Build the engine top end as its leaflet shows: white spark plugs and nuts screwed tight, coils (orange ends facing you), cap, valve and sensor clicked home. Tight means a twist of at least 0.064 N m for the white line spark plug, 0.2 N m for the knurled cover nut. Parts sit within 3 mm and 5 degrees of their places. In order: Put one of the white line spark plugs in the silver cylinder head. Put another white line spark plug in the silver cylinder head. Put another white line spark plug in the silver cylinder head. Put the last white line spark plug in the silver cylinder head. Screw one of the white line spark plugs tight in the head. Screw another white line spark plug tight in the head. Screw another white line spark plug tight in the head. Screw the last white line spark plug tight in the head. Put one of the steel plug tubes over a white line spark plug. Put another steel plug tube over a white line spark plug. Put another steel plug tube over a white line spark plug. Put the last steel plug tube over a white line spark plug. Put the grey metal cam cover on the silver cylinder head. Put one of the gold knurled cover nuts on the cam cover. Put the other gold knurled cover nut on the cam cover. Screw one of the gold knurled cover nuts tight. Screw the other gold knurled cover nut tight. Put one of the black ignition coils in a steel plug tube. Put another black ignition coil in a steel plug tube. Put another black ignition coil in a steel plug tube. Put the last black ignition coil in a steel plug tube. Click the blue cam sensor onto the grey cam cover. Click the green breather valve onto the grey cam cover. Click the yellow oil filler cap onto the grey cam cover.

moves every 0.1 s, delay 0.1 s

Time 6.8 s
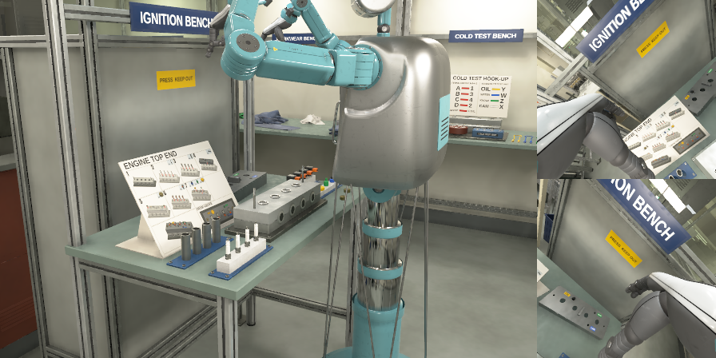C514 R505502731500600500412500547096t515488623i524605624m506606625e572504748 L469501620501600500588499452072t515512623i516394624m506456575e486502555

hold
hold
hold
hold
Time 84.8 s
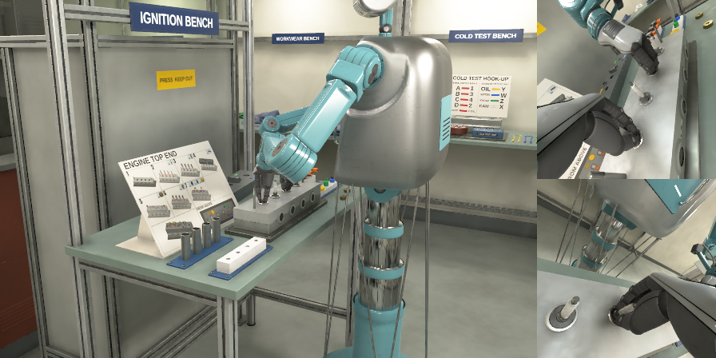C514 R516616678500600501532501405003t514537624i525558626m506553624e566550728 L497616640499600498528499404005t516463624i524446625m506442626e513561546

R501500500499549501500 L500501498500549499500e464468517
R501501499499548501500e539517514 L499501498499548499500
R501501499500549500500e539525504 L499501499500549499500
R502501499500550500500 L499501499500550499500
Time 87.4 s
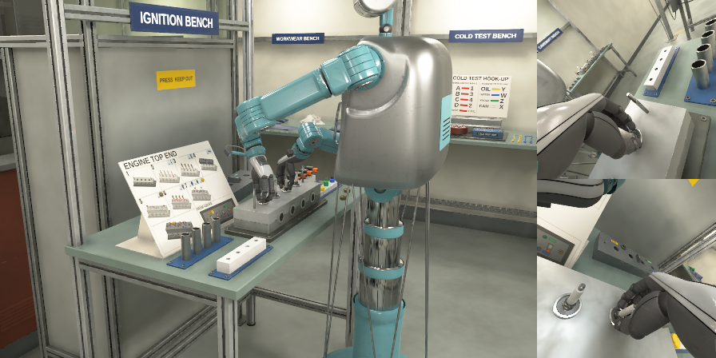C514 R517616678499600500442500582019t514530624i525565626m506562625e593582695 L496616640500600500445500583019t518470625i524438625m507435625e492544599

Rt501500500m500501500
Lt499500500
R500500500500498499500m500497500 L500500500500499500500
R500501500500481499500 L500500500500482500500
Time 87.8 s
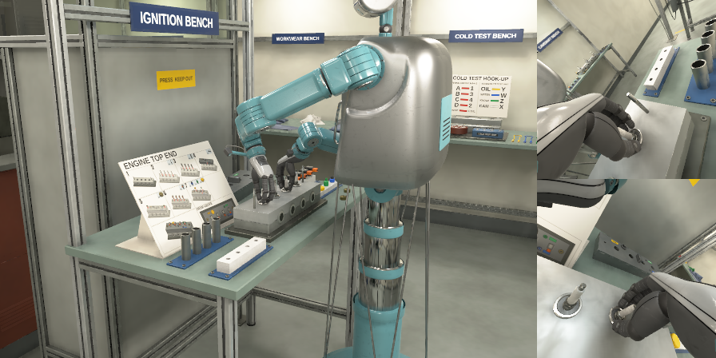C514 R517616678500600500442500581023t515528624i524566626m506566625e593582695 L496616640500600500445500583022t516472625i524435625m507434625e492544599

R500501501500460500500e514495544 L501500499500459500500
R500500502500447500500 L501500499500447500500
R500500501500444500500 L500500500500444500500e498505462
R500500500499443500500 L501500500501444500500
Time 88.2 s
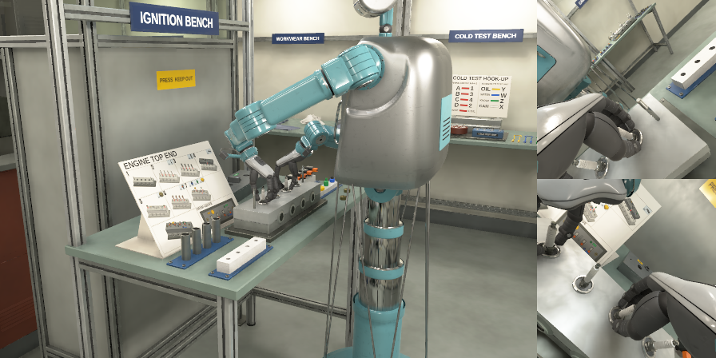C514 R517616678500600501406500535022t515528624i524566626m507565625e597580710 L496616640500600499408500538022t515472625i524435625m507434625e492546591

R499500500499443499500 L501500499501444500500
R499500500499444499500 L501500499501444500500e506503448
R499500500499445499500 L501500500501446500500
R499499501498463500500 L501499500501463500500
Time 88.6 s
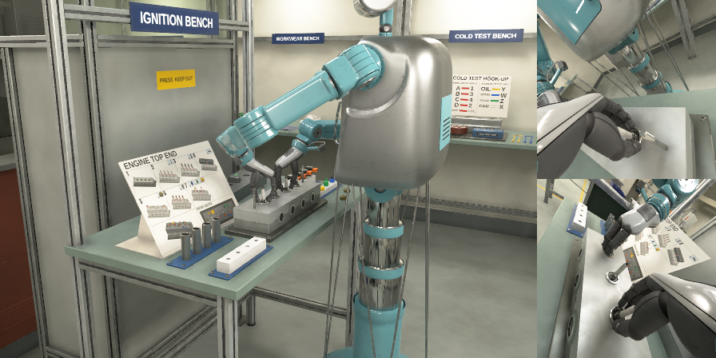C514 R516616678501600502411501455022t515528624i524566626m507565625e596568731 L496616639499600499409499458022t515472625i524435625m507434625e493548571

R499499502498485500500 L501500500501485500500
L501500500501497500500
L500500500
R500500500500500500500t500501500i500496499m500499500 Lt500497500i500501500m500502500
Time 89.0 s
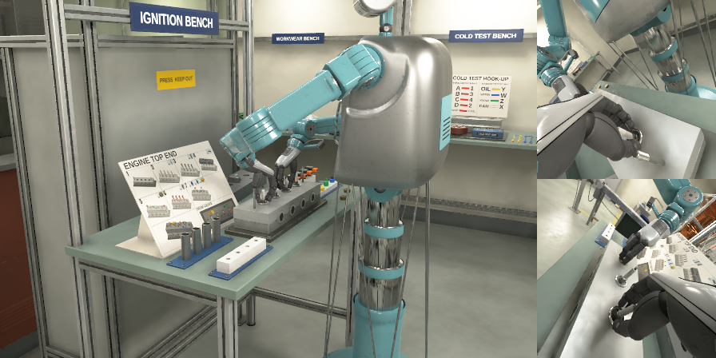C514 R516616678500600500424500435022t515528624i524566626m507565625e591561737 L497616640500600500422499438022t515472625i524435625m507434625e495548562

Rt500505500i500493499m500496500 Lt500494500i500504500m500505500
Ri500494500m500496500 Lm500505500
Rt500504500i500496500m500495500 Lt500495500i500505500m500505500
Rt500504500i500495500m500495500 Lt500495500i500505500m500505500
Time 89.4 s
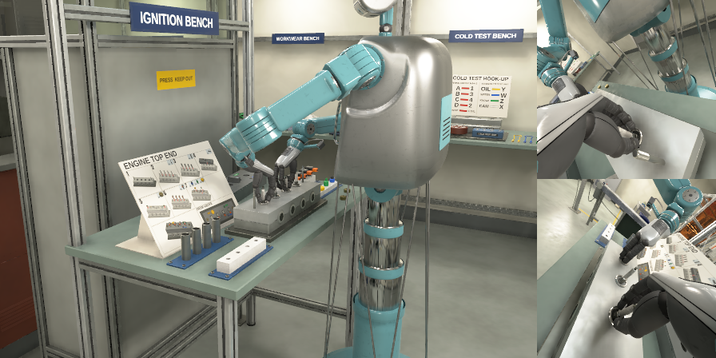C514 R516616678500600500424500435013t515532624i524560625m507562625e591561737 L497616640500600500422500438013t516467625i524439625m507439626e495548562

Rt500504500i500495500m500495500 Lt500495500i500505500m500501500
R500500500500501500500t500499500i499500500m500495500 L500500500500501500500t500500499i500505500
R501501500500518500500m500495500 L500501499500518500500i500505500
R501501500500540500500m500495500 L499501499500541500500i500505500
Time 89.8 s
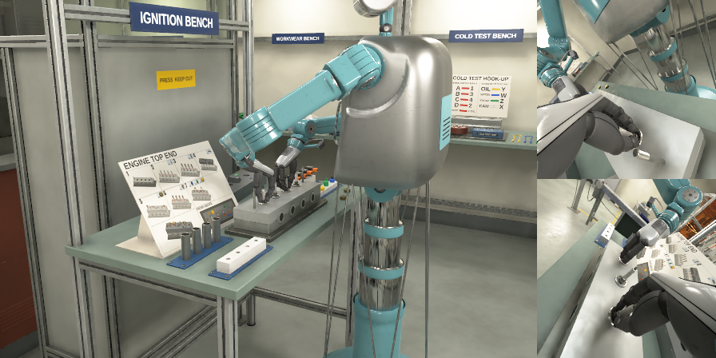C514 R516616678500600500422500438009t515533625i524558626m507556625e591561737 L496616639499600500419500441009t516465625i524444625m507439626e495548563

R501500500500553500500t500503500i500498500m500499500 L499500500499553500500t500497500i499501500m500503499
R501500500501557501500t501511497i500494498m499496497 L499499501499556500500t501489497i499503498m499506497e492494553
R501500499501557501500t502519494i499490497m499493495e504531449 L499500501499556500500t501482494i498507496m499509496
R501500499501557501500t503522492i498490496m499490495 L499500501499556500500t501479492i498508496m499510496
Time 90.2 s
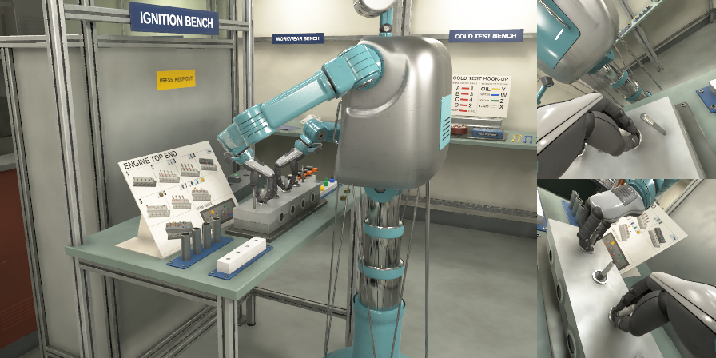C514 R517616678500600500400500509007t514534624i524557625m506555625e598574724 L496616639500600500401500513004t517463624i523448625m506441625e492547580

R501499499501557500500 L500499501499557500500t498481493m500510496
R501499499501556500500i498490496e484511441 L500499501500555500500t498482493
R501499498501538501500 L500500501500538500500i498507497
R501499498501516501500 L501500502500516500500
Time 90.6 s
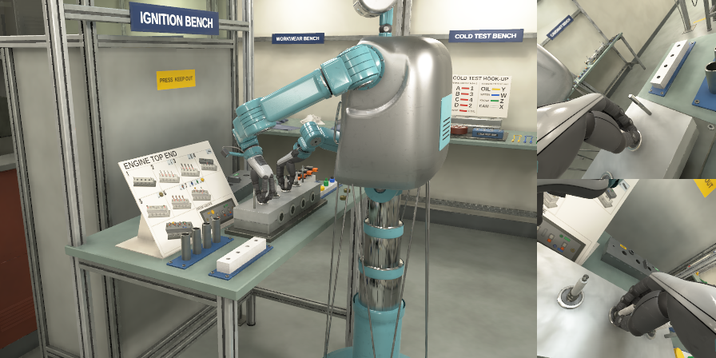C514 R517616678500600500436500577005t514536624i524557625m506554625e595582700 L495616639500600500439500579000t521458623i523448624m506443625e492544596

R500499499
Lm500508496
Rt503516494i497491497m499492496 L501501501
Rt501507498i499496499m500496498
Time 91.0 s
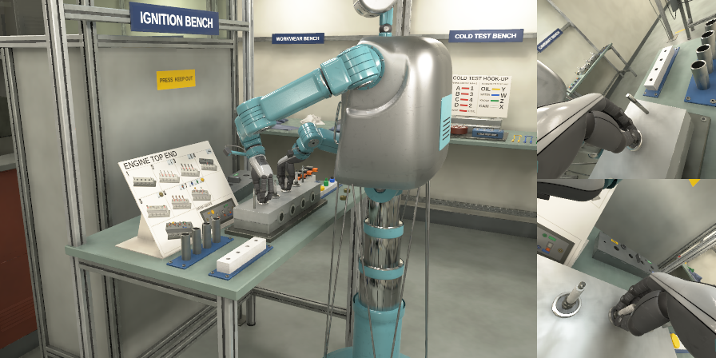C514 R517616678500600501442499581005t514536624i525557625m506554625e593582695 L496616639500600500445500583000t522457623i523447625m506443625e492544598

Rt500499500i501500500m500501500
Rt500499500i501501500
Rt500499500i500502500m500502500
Rt500498500i499502500m500502500 L501501501500500500500
Rt500496500i500504500m500505500
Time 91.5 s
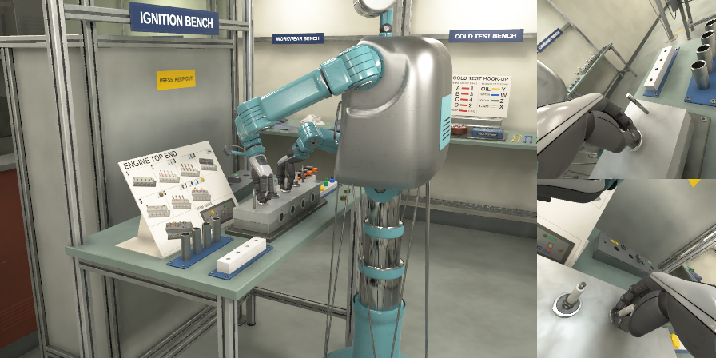C514 R517616678500600501442499581009t514534624i525559626m506557626e593582695 L496616639500600500445500583000t522457623i523447624m506443625e492544598

Rt501493500i500506499m500510499
Rt501496500i499505499
Ri499503500m500504500
R500500500500499500500
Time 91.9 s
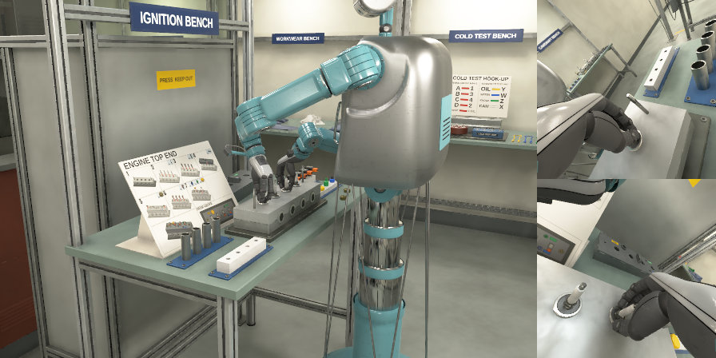C514 R517616678500600501442499581022t515528624i524565625m506566625e593582695 L496616639500600499445501584000t522457623i523447624m506443625e492544598

R500501501500482499500
R500501501500459499500
R500500502499447500500e515488558
R499500502499444500500
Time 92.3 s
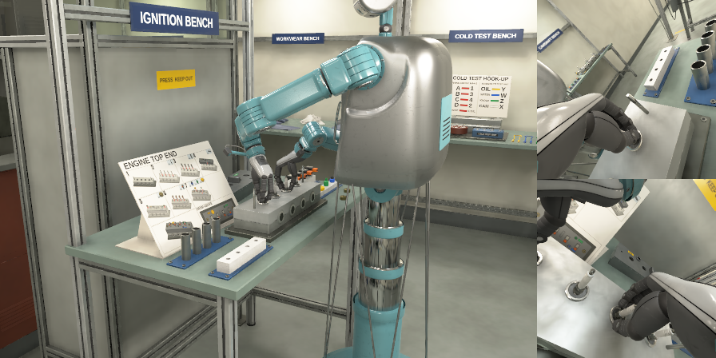C514 R517616678500600501415500553022t515528624i524565626m506566625e596581703 L496616639500600499445501583000t522457623i523447624m506443625e492544598

R499500501499443500500
R500500500499443500500
R500499500499444499500
R499500501499445499500
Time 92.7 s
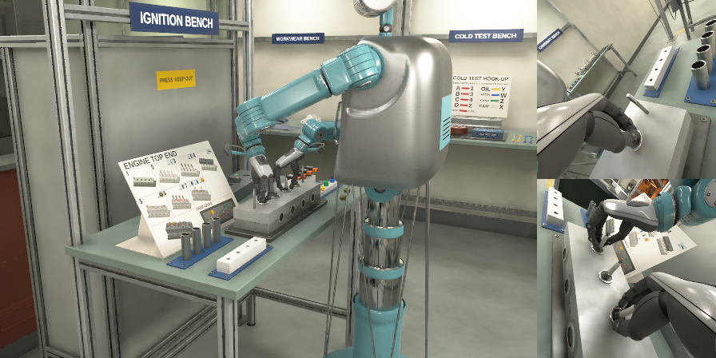C514 R517616678500600501404501473022t515528624i524565626m506566625e598571727 L496616639500600499445501583000t522457623i523447624m506443625e492544598

R498499502498463500500
R499499502498485500500
hold
hold
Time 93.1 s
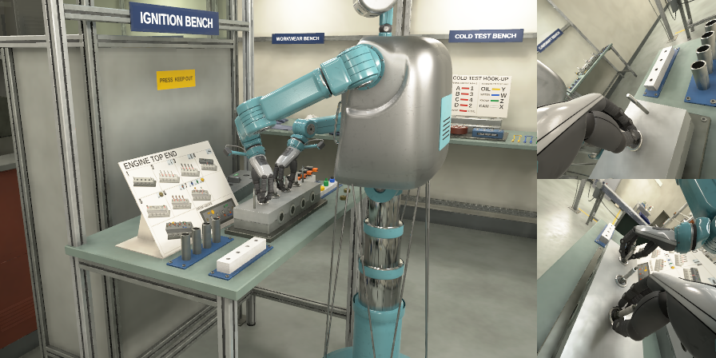C514 R516616678500600500424500435022t515528624i524565626m506566625e591561737 L496616639500600499445501583000t522457623i523447624m506443625e492544598

R500500501500500500500t500502500i500498500m500498500
Rt500506500i500494500m500495500
Rm500495500
Ri500494500m500495500
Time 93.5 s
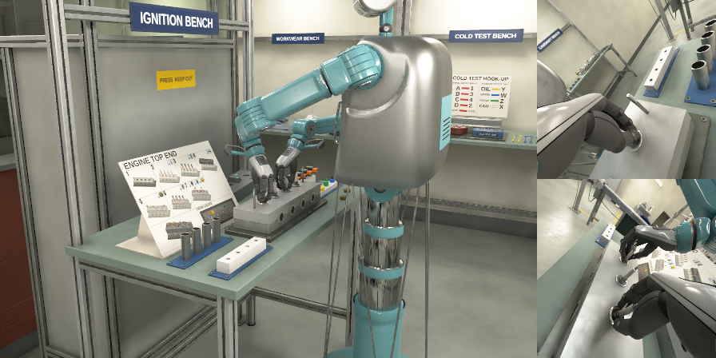C514 R516616678500600500424500435016t515532624i524562626m506563625e591561737 L496616639500600499445501583000t522457623i523447624m506443625e492544598

R500500500t500504500i500499499m500495500
Rt500499500m500495500
Rm500495500
Rm500495500
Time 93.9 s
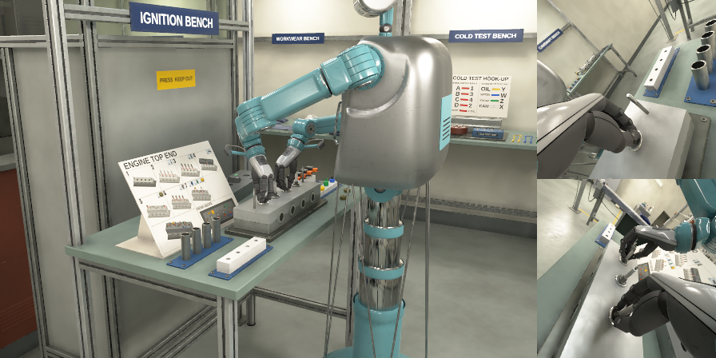C514 R516616678500600500424500435011t515533625i524560625m506557626e591561737 L496616639500600499445501583000t522457623i523447624m506443625e492544598

Rt501506499i499499500m500498499
Rt501511497i499496499m500497497
R500500500500501500500t501512497m500497497
R501500499500518500500t501511497i500496499m500496498
R501500499500540500500t501512496i499495498m500496498
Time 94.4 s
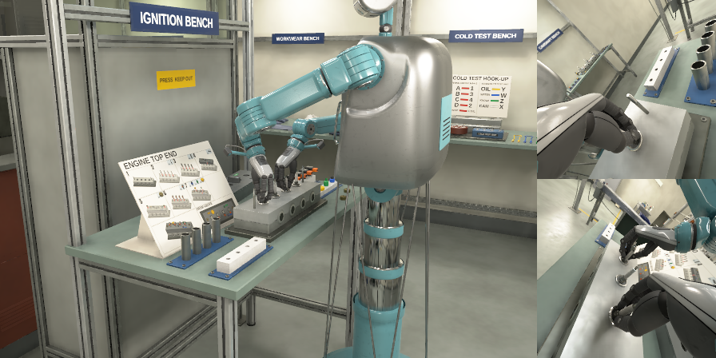C514 R516616678500600500424500436007t515535624i524559625m506555624e591561737 L496616639500600499445501583000t522457623i523447624m506443625e492544598

R500500499500553501500t502514495i499494498m499495498
R500499499500557501500t503515495i498493498m499494497e512535457
R500499499500558501500t504517494m499493497
R500499499501557501500t504519493i498491497m500492496
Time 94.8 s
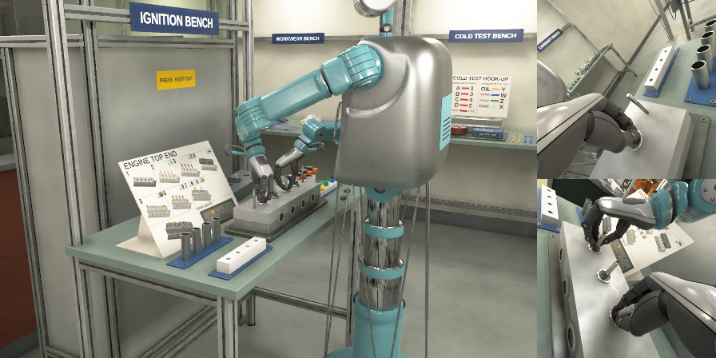C514 R517616678501600500400501498005t514536624i524559625m506554624e598573724 L496616639500600499445501583000t522457623i523447624m506443625e492544598

R500499499501557501500m500493497e489518440
R500499499500556501500
R500499499500538500500t504519493
R500499499501516500500
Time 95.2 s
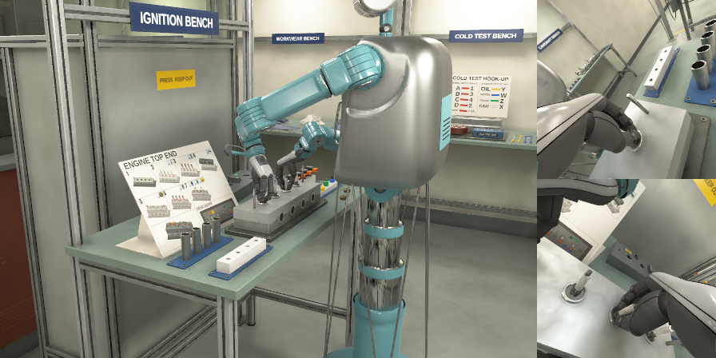C514 R517616678500600500431500572005t513536624i523558625m506554625e595582700 L496616639500600499445501583000t522457623i523447624m506443625e492544598

hold
Rt506514496i499494498m499494497
Rt505511496i499495498m499495497
Rt502505499i500498499m500498499
Rt500499500i499500500m501500500
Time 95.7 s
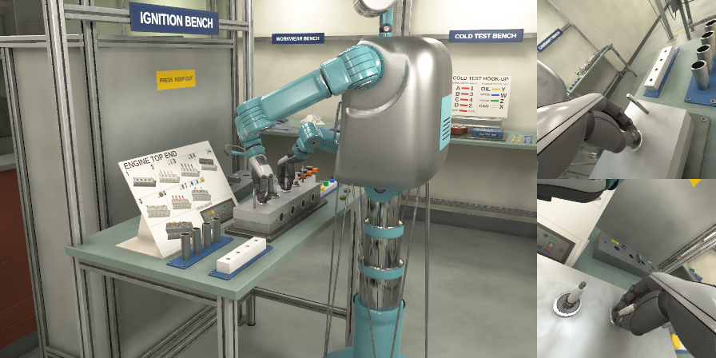C514 R517616678500600501442499581006t512537624i524559625m506555625e593582696 L496616639500600499445501583000t522457623i523447624m506443625e492544598

Rt500499500i500501500m501501500
Rt500498500i500502500m500502500
Rt500498500i500502500m500503500
Rt501496500i500504500m500505500
Rt502495500i500505500m500510500
Rt502495500i500503500m500508500
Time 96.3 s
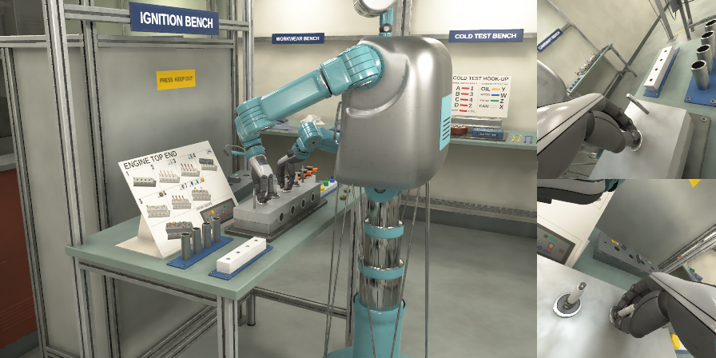C514 R517616678500600500442499581014t513532624i524563625m507560625e593582696 L496616639500600499445501583000t522457623i523447624m506443625e492544598

Rm500504500
R500500500500499500500t501498500
R500500501500482500500
R499500502500460500500e513495545
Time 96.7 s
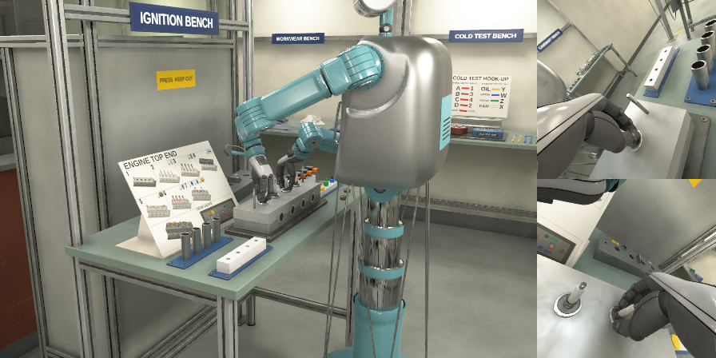C514 R517616677500600500439500579022t514529624i524565625m507566625e593582696 L496616639500600499445501583000t522457623i523447624m506443625e492544598

R500501502499447499500
R500500501499443499500
R499499501499443500500e504473558
R499500501499443500500
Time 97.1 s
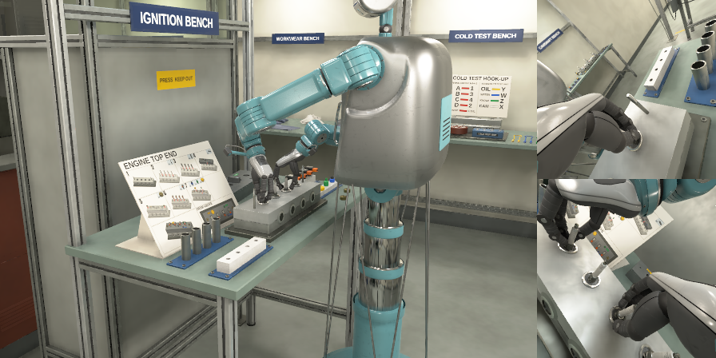C514 R517616678500600501401500515022t515528624i524565625m507565625e598578716 L496616639500600499445501583000t522457623i523447624m506443625e492544598

R500500501499444500500
R499500501499445500500
R498499502499463500500
R498498502498485500500
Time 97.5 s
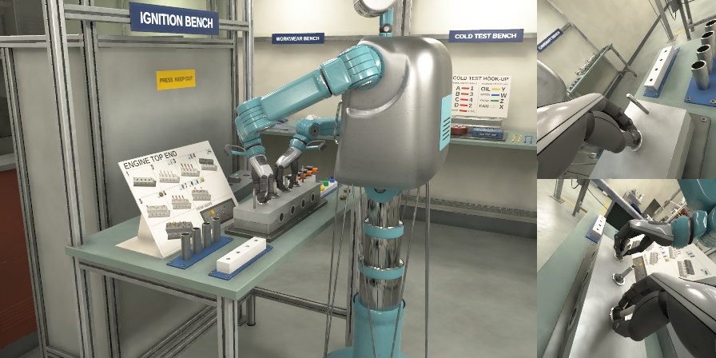C514 R516616678500600502420501440022t515528624i524565625m507565625e593563735 L496616639500600499445501583000t522457623i523447624m506443625e492544598

hold
hold
Rt500501500m500499500
Rt500504500i500496500m500496500
hold
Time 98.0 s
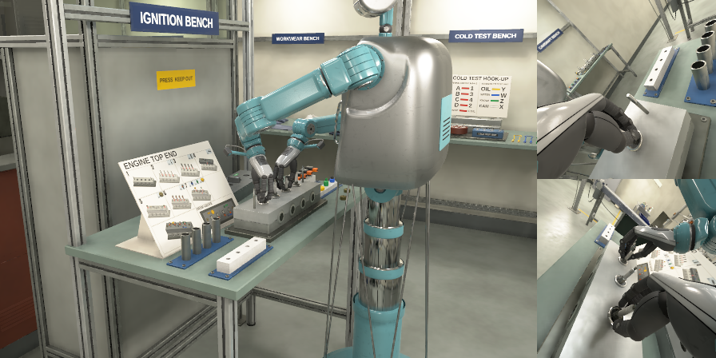C514 R516616678500600500424500435022t515528624i524565625m507565625e591560738 L496616639500600499445501583000t522457623i523447624m506443625e492544598

Rt500504500i500496500m500496500
Rt500503500i500496500m500495500
Rt500503500i500496500
Rt500499500i500496500m500495500
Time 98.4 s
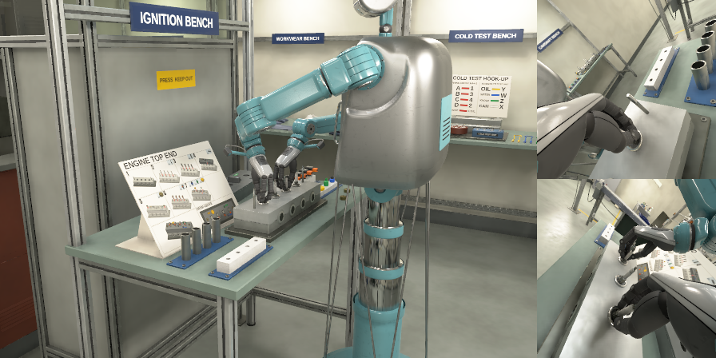C514 R516616678500600500424500435013t515532624i524560625m507560625e591560738 L496616639500600499445501583000t522457623i523447624m506443625e492544598

Rt500498500i500496500m500495500
R500501500500501500500i500501500m500495500
R501501500501517499500t500501500i500499500m500499500
R502501500501538499500t501508499i499497499m500498499
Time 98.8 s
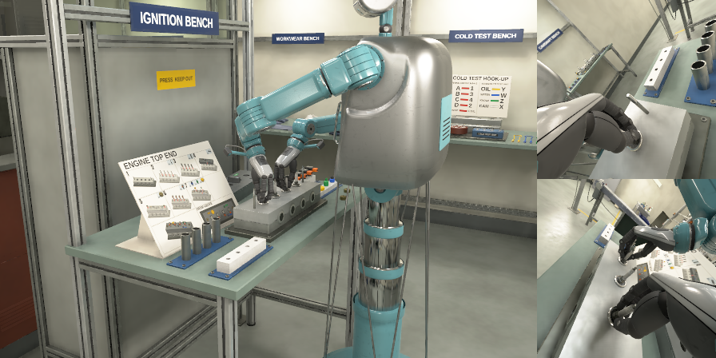C514 R516616678500600500423500436010t515531624i524558626m507555626e591560737 L496616639500600499445501583000t522457623i523447624m506443625e492544598

R502500500500551500500t501513497i499493498m499496497 Lt497485494
R502500500500556501500t502518494i498491496m499492495
R501500500501557501500t503518493i498490496m499490495
R501500500501557501500i498490496e497527444
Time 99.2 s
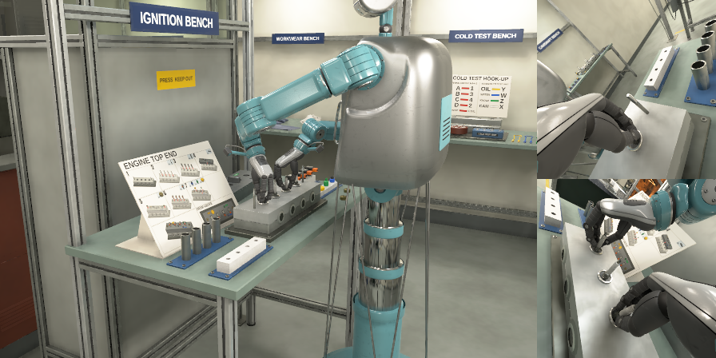C514 R517616678501600500400501496005t513536624i524557625m506555625e597573725 L496616639500600499445501583000t522457623i523447625m506443625e492544598

R501499500501558501500t506516494m499490495
R501499499501557500500t508515494m499489494
R501499499501541500500t509516494i497490496m499488494
R501499499501518500500t510515495m500491496
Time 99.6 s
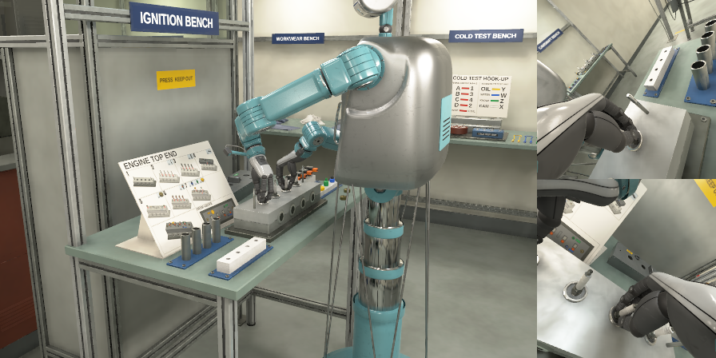C514 R517616678500600500430501571000t510539622i525555625m506553624e594582701 L496616639500600499445501584000t522457623i523447625m506443625e492544598

hold
R500499500500501500500
Rt510513496i497490497m499492496
Rt505506498i498496498m500496498
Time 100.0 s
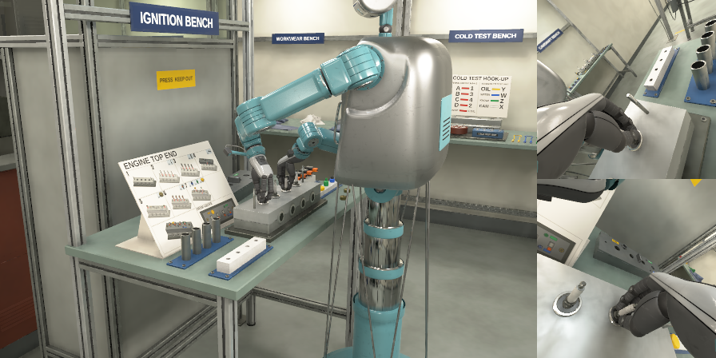C514 R517616678501600500441500581000t510540622i525556625m506553625e593582696 L496616640500600499445501584000t522457623i523447625m506443625e492544598

Rt500499500i500500499m500501500
Rt500499500i500501500
R500500500t501498500i500502500m500502500
Rt501498500i500502500m500502500
Rt501496500i500504500m500504500
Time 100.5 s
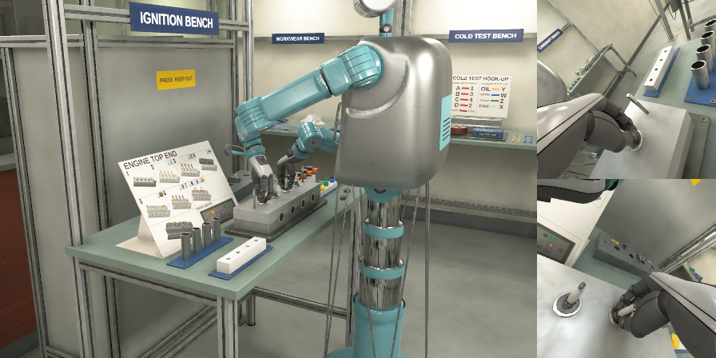C514 R517616678500600500442500581004t509538622i525558625m506554625e593582696 L496616640500600499445501584000t522457623i523447625m506443625e492544598

R500500500t504491501i500507500m500511500
Rt505491502i499507500m500513500
Rt504495501i499504500
R500500500500499500500t502498501m500502500
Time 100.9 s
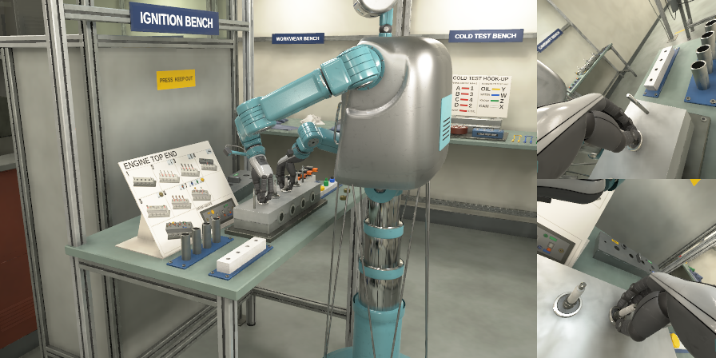C514 R517616678500600500442500581019t512530623i525564625m506564625e593582696 L496616639500600499445501584000t522457623i523447625m506443625e492544598

R500500501500483500500t501500501e505497521
R499501502500461500500t501500501
R500501502500448500500
R500500501499444500500m501499501e511481559
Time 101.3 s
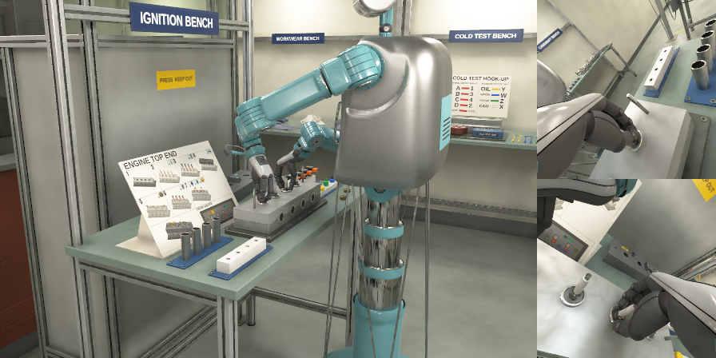C514 R517616678500600501422500563023t514528624i524566625m506566625e595581704 L496616639500600500445500583000t522457623i523447625m506443625e492544598

R499499501499444500500
R499500501499443500500
R500500500499443499500
R500500501499444499500
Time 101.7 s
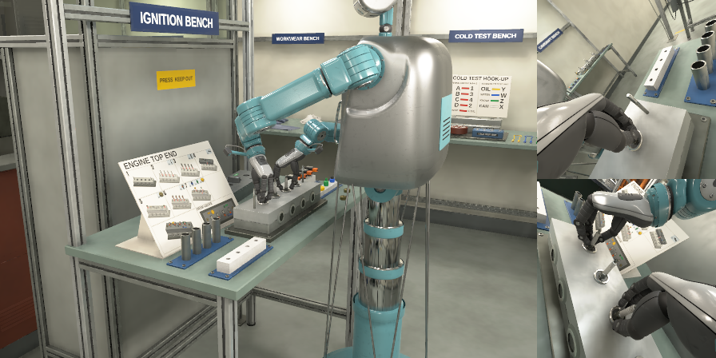C514 R517616678500600501401500486022t515528625i524566625m507565625e597571727 L496616640500600499445500583000t522457623i523447625m506443625e492544598

R499499502498461500500
R498499502498483500500m499501500
hold
hold
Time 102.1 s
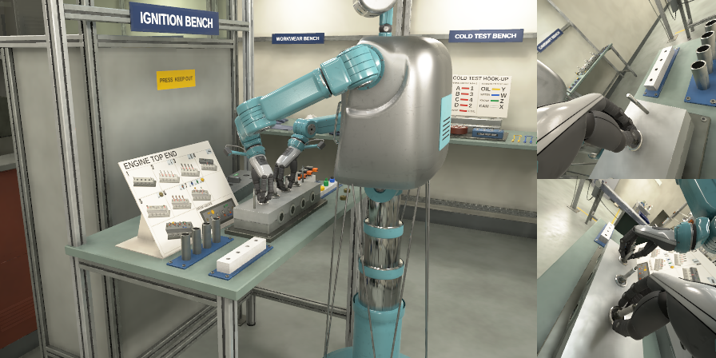C514 R516616678500600501424500435022t515528625i524566625m507565625e591560738 L496616640500600499445501583000t522457623i523447625m506443625e492544598

Rt500502500m500499500
Rt500506500i499496500m501495500
hold
Rt500506500i500496500m500495500
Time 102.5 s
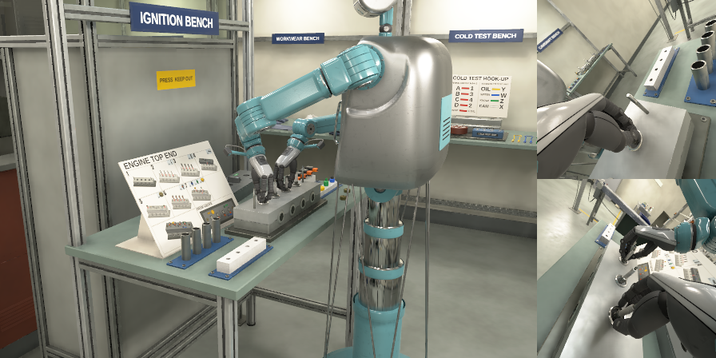C514 R516616678500600500424500435017t515532625i524564625m506563625e591560738 L496616640500600499445501583000t522457623i523447625m506443625e492544598

Rt500505500i500496500m500495500
Rt500501499i500496500m500495500
Rt500500499i500496500m500495500
Ri500495500m500495500
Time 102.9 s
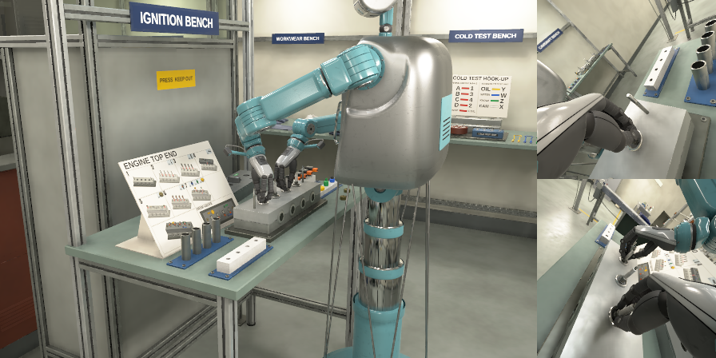C514 R516616678500600500424500435009t515534625i524559625m507557625e591560738 L496616640500600499445501583000t522457623i523447625m506443625e492544598

Rt501502500i500499500m500499500
R501501500500515500500t501511497i499497499m499497498
R502501499500537500500t502519494i498494497m499494496
R501500499500551500500t503522492i498491496m499491495
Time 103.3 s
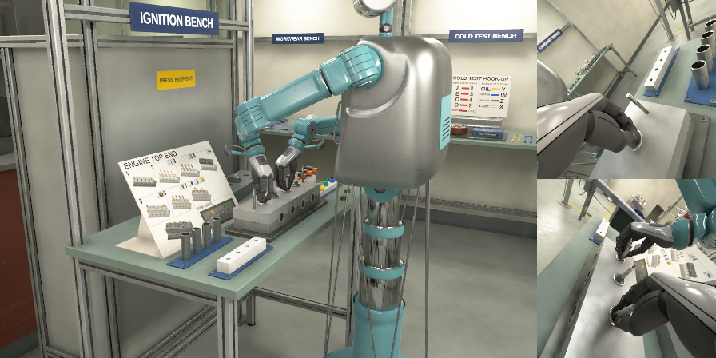C514 R516616678501600500415501448006t514535624i524558625m506555625e592561737 L496616640500600499445501583000t522457623i523447625m506443625e492544598

R501500499500556501500
R500499499500557501500t508519493i498491497m500491496e505532451
R500499499500557501500i498491497
R500499500501557500500t512518494 Lt497485493i498509497
